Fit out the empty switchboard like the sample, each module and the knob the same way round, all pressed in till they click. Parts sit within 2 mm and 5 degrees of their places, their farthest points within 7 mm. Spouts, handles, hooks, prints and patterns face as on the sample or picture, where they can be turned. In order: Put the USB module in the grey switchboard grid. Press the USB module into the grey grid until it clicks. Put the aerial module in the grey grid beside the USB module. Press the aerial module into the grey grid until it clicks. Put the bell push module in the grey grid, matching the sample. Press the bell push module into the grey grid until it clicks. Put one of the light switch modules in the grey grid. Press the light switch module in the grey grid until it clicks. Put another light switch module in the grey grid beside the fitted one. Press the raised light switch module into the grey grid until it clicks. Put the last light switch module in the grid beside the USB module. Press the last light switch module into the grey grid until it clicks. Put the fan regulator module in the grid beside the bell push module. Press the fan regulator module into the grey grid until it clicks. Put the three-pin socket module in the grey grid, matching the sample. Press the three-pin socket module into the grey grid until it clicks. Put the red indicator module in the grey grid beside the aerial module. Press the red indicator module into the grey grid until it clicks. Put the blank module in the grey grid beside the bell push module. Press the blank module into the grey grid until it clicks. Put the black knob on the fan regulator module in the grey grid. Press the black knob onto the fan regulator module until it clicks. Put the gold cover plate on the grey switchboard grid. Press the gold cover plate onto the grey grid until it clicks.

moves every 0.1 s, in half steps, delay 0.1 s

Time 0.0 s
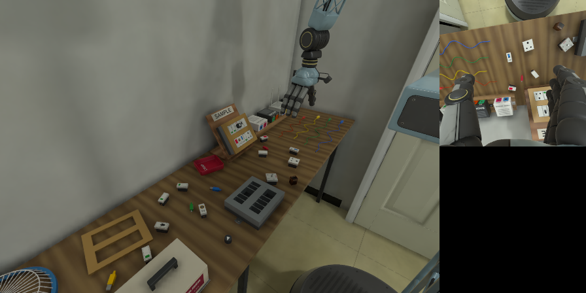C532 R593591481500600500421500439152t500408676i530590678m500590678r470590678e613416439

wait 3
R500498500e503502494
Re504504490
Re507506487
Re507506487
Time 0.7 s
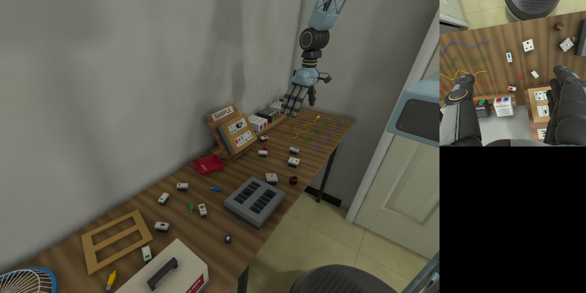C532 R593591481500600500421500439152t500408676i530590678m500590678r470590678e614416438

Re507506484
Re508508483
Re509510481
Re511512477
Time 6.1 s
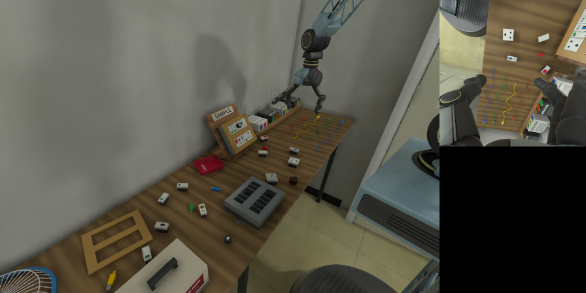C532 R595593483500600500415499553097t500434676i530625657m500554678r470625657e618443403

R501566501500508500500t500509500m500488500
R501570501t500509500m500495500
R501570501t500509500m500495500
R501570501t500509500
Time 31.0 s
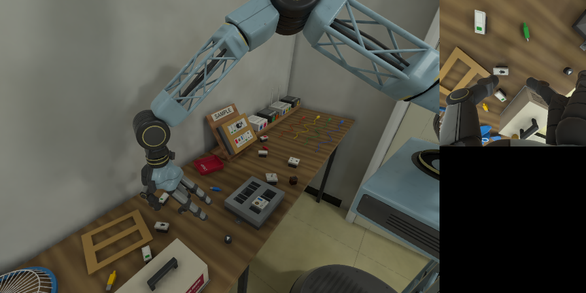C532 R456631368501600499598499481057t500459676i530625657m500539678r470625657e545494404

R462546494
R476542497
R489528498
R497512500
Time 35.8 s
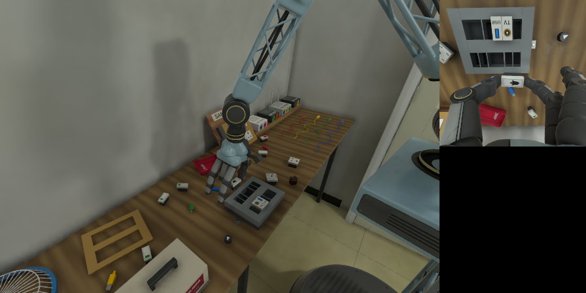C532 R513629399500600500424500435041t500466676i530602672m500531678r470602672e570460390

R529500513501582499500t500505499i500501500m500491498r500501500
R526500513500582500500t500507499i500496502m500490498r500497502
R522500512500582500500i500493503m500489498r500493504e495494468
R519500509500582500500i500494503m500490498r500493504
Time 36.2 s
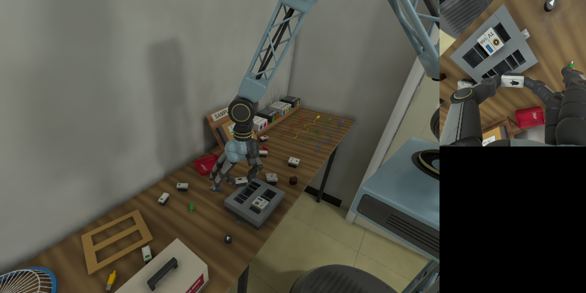C532 R519629402500600500400500490041t500466676i530602673m500530678r470603672e570458385

R514500505501582499500t500505499i500496502m500492498
R516500507501580499500t500504499i500500501m500494498r500499500
R517502508500572500500t500503499i500505498m500495499r500505497
R522506509500558500500t500502499i500509495m500496499r500509495
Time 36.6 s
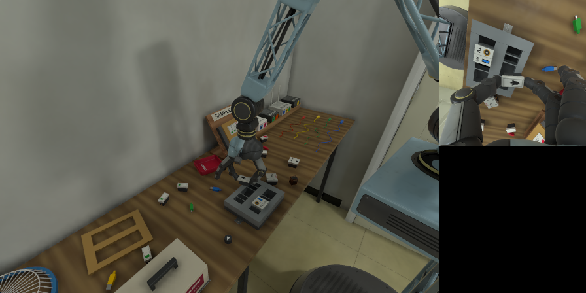C532 R522630403500600500412500548041t500466676i530599675m500531678r470598675e568457378

R533516517500532500500i500510494r500511494
R543524521500510500500i500508495m500495499r500509495
R537526519t500505499i500503498m500492498r500503498
R522522509500500500500t500506499i500496502m500490498r500496502
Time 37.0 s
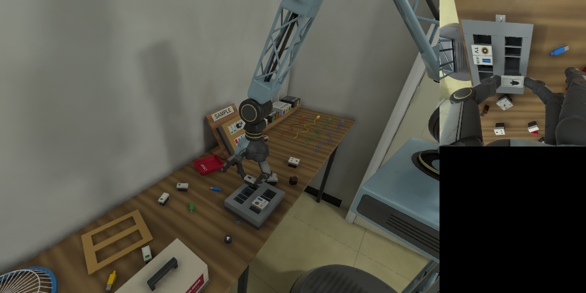C532 R529633407500600500425500566042t500466676i530609669m500531678r470609669e568458379

R509514503t500507499i500492505r500492505
Rt500506499i500492505r500492505
Rt500505499i500493504m500492498r500493504
Rt500504499i500498501m500494498r500498501
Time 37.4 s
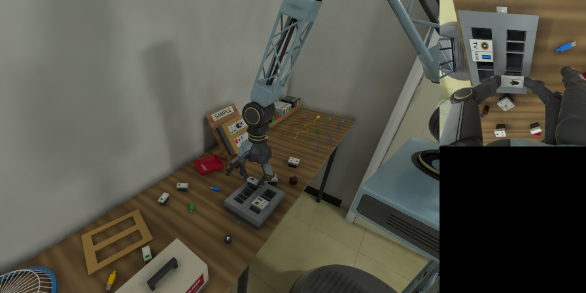C532 R531636408500600500424500566041t500466676i530602673m500530678r470602673e567459382

Rt500502500i500504498m500496499r500504498
R500502506i500509495m500497499r500509495
R502506510500502500500i500510494m500496499r500510494
R500510508t500503499i500507495
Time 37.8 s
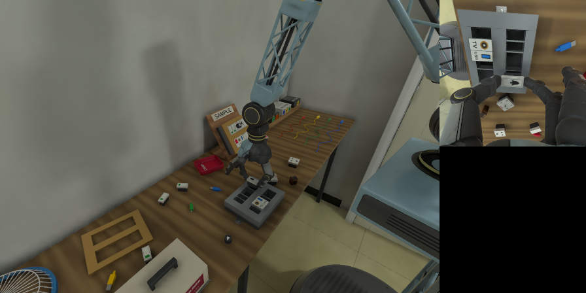C532 R531636408500600500424500566042t500466676i530606671m500531678r470606671e567459382

R500512503i500504497r500504497
R500514500
R500514500m500495499
R501514501t500504499i500499501m500494498r500499501
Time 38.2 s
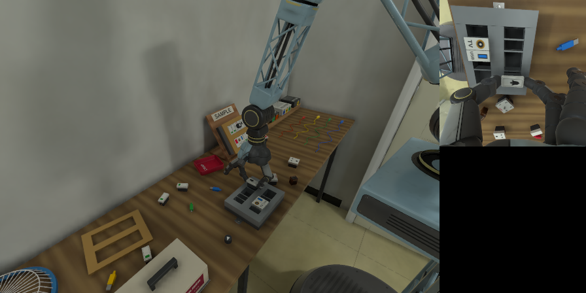C532 R531639409500600500425500566042t500466676i530611667m500531678r470611667e565461384

R503512500i500497502m500493498r500497502
Rt500505499i500495503r500495503
R500502500t500506498i500493504m500492498r500494504
Ri500492505m500491498r500492505
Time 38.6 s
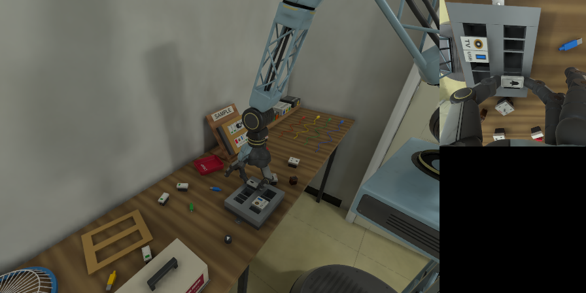C532 R531641409500600500425500566041t500466676i530607670m500530678r470608670e564463385

Rt500506499i500492504r500492504
Rt500505499i500495502m500493498r500496502
Rt500502500i500502499m500498500r500503499
Rt500499500i500506497m500501500r500506497
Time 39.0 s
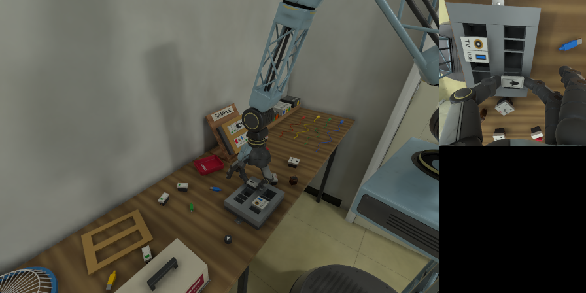C532 R531641409500600500425500566041t500466676i530599674m500530678r470600674e564463385

hold
Rt500499500m500501500
Rt500499500m500501500
Rt500497500m500503500
Rt500496500
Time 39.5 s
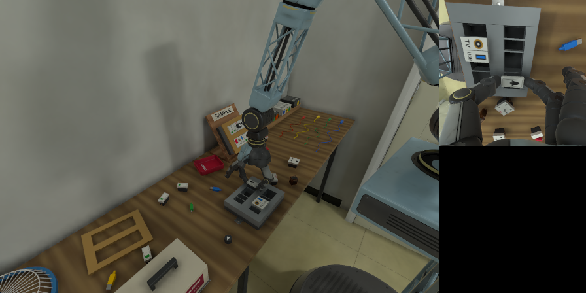C532 R531641409500600500425500566045t500464676i530605671m500532678r470606671e564463385

Rt500497500
Rt500499500i500508495m500501500r500507495
R500498500i500513491m500501500r500513491
R500486500i500514491m500501500r500514490
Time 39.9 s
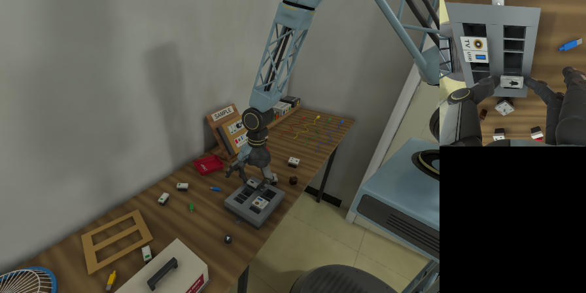C532 R531641409500600500425500566050t500461676i530606670m500535678r470607670e564463385

R500476500t500502500i500513490m500498500r500513490
R501472499t500505500m500495500
R500476500
R499482501t500505500m500495500
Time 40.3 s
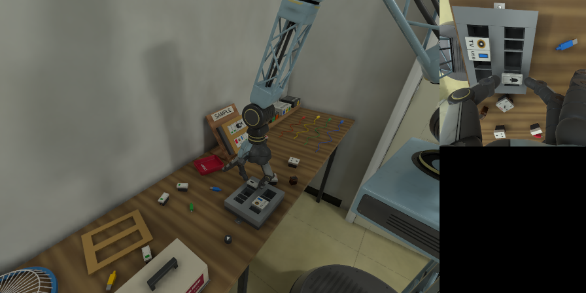C532 R531637409500600500425500566047t500463676i530621660m500533678r470623658e566460383

R500488500t500505500m500495500
R500490500t500505500m500495500
R499490501t500505500m500495500
R499492501t500505500m500495500
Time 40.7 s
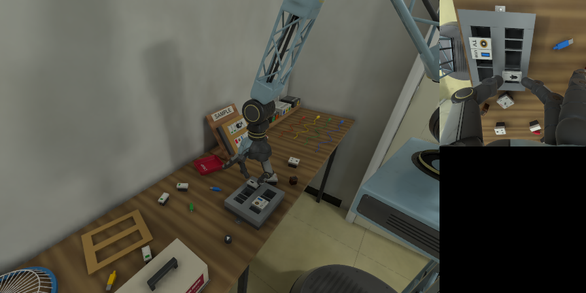C532 R531634409500600500425500566035t500469676i530620661m500527678r470625657e568458382

R497496503t500505500m500495500
R496498502t500505500m500495500
R496498502t500505500m500495500
Rt500504500m500495500
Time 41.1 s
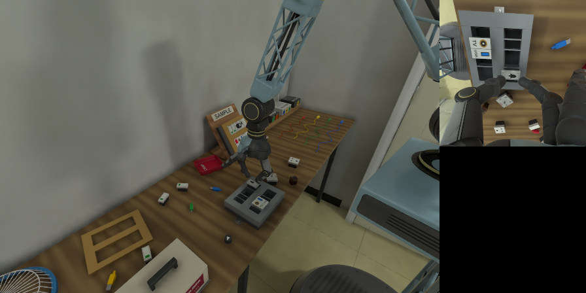C532 R531633409500600500425500566023t500475676i530620661m500521678r470625657e569458382

R499502501t500504500m500495500
R497504503t500504500m500495500
R496506502t500504500m500495500
R497506500t500504500m500495500
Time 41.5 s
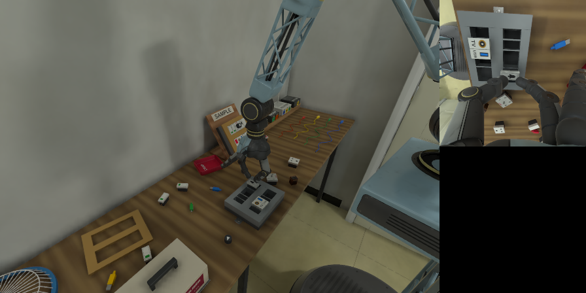C532 R530633410500600500425500566013t500479676i530620661m500515678r470625657e568458382

R499508501t500504500m500495500
R499510501t500504500m500495500
R499512501t500504500m500496500
R500516500t500504500m500497500
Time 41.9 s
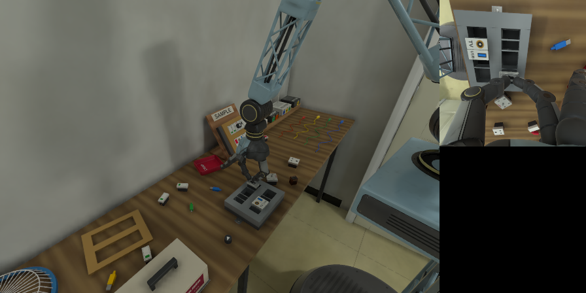C532 R530635410500600500425500566003t500484676i530620661m500509678r470625657e567459383

R500522500t500504500
R500526500t500504500
R500524500t500505500
R501526501t500501500m500496499
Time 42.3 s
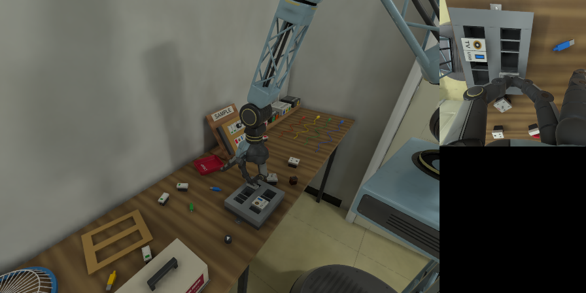C532 R529638410500600500425500566000t500487676i530620661m500507678r470625657e565461384

R501532501t500504498i500502499m500490496r500497503
R500528503t500507496i500497502m500485493r500493506
R501530501t500509497i500493505m500484493r500492506
R501530501i500492506m500485494r500492506
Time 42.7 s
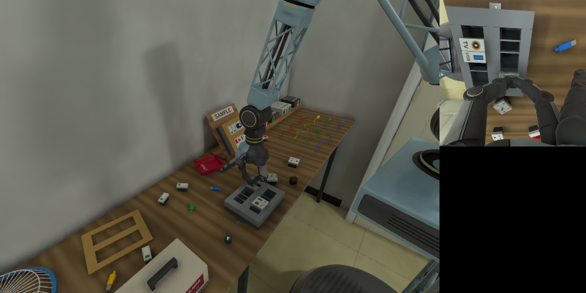C532 R529639410500600499425500566000t500488674i530620661m500507677r470622660e564463385

Ri500492506r500492506
Ri500492505r500492505
Ri500492505r500492505
R501528501t500508498i500494504r500494504
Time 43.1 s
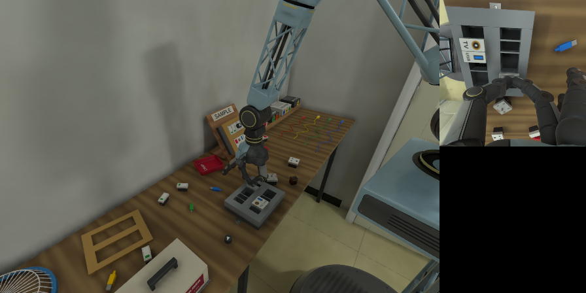C532 R529639410500600499425501566000t500488674i530610669m500506677r470611668e564463385

R501520501t500504499i500501499m500492497r500502499
R499506501t500497501i500513491m500504500r500512492
R492486503501506501500t500492502i500516489m500511501r500515489
R480464504501518501500t500497501i500515488m500506501r500513490
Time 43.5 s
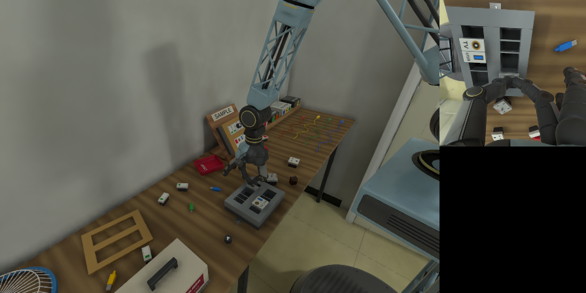C532 R529639410501600499425501566000t500488674i530609669m500507677r470611668e564463385

R465454503501542501500t500496501m500506501r500508493
R449460505501564501500t500494500m500506500
R437474506500576500500t500491500m500509500
R431486507500578500500t500489500i500501499m500511500r500503497
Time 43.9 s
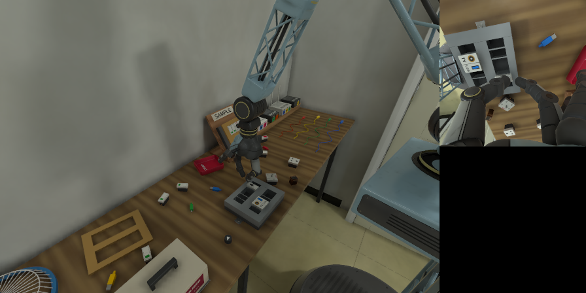C532 R522632411499600500447500585011t500482676i530623658m500516678r470623659e564460377

R430492508501578499500t500488500m500512500e450530442
R428496507501580499500t500488500m500512500e447536442
R424500505500582500500t500488500m500512500e449540447
R421502508501580501500t500490500m500510500
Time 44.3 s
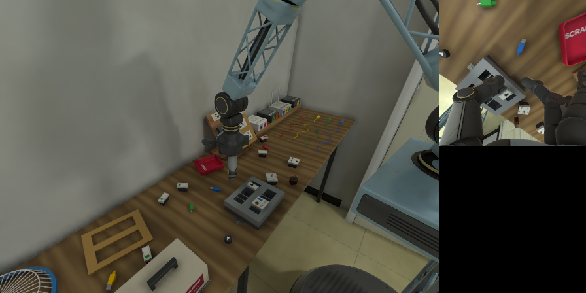C532 R508629412500600500502500600037t500469676i530624657m500530678r470622659e555465366

R423500510501580501500t500493500
R424500508501580501500
R427500508500580500500
R427502508500582500500
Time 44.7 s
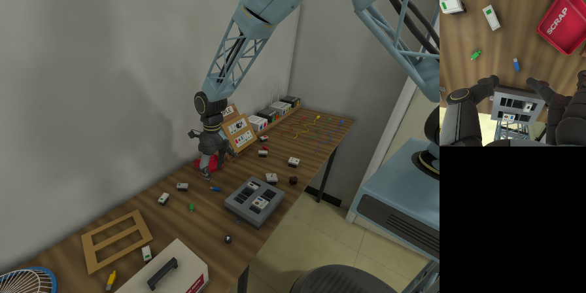C532 R491629414500600500558500581056t500459676i530624657m500539678r470622659e545475356

R424502508501582501500
R427500508501580501500
R437502506501578501500
R449504507500574500500e468556470
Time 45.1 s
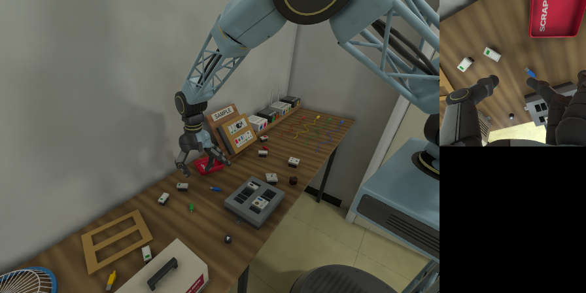C532 R475629415500600500594500534057t500459676i530624657m500539678r470622659e535488348

R455510504500558500500e471552481
R455520504501538501500
R459534506501518501500
R465546505
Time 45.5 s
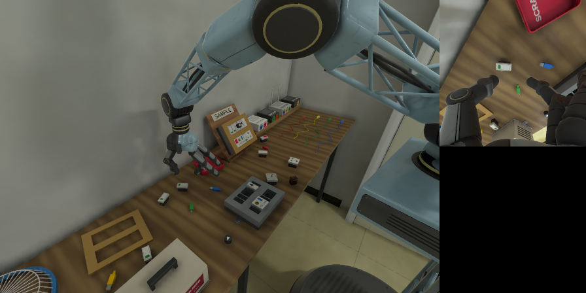C532 R465631416501600500600499491057t500459676i530624657m500539678r470622659e529499344

R477542504
R489530503
R496512502
hold
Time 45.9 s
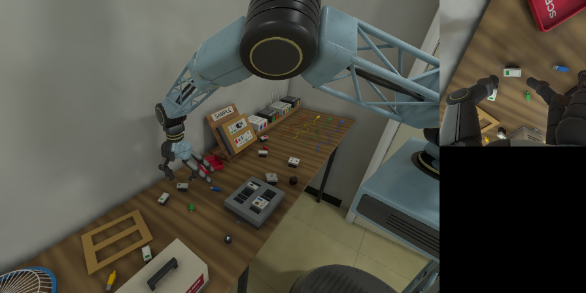C532 R459640417501600500599499489057t500459676i530624657m500539678r470622659e525507347

hold
hold
R501510501
R501522501500498500500t500502500m500499500r500502498
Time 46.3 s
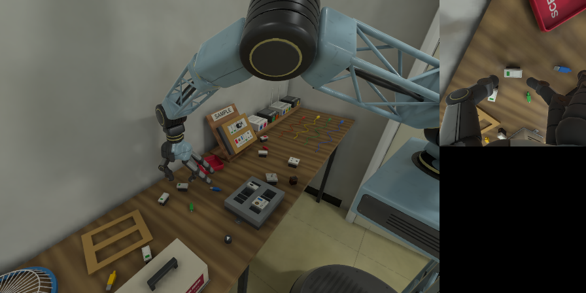C532 R459640417500600500599500489057t500459676i530624657m500539678r470622659e525507347

R503536500t500501500m500498500
R503540500t500504499i500498502m500493499r500500499
R501536501t500503500i500501500m500498500r500503497
R501526501t500504500i500501500m500496500
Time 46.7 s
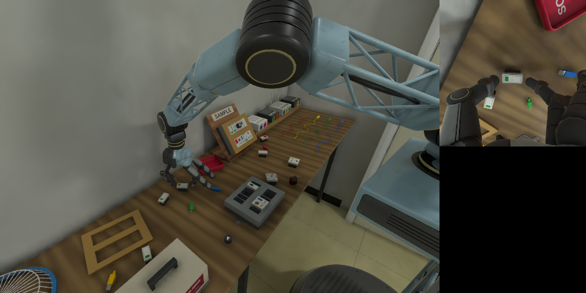C532 R460648417500600500600500490052t500461675i530624657m500536677r470620661e524511348

R500514500t500504501m500496501
R500504500t500504500
Rt500501500m500498500
Rt500506499i500497502m500492498r500502498
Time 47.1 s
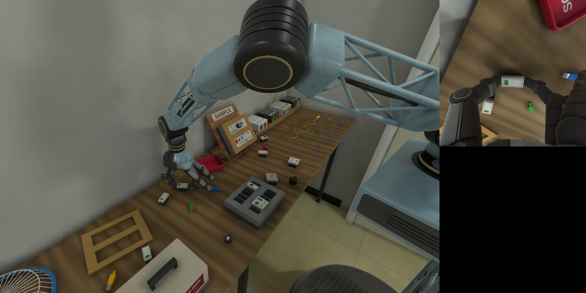C532 R460650417500600500600500490044t500465676i530625657m500532678r470621661e523513349

R500496500t500509498i500493506m500487496r500498502
R500488500t500510498i500493506m500486496r500494505
R503476500500498500500t500510498i500492506m500486497r500493505
R508458497500492500500i500492506r500493505
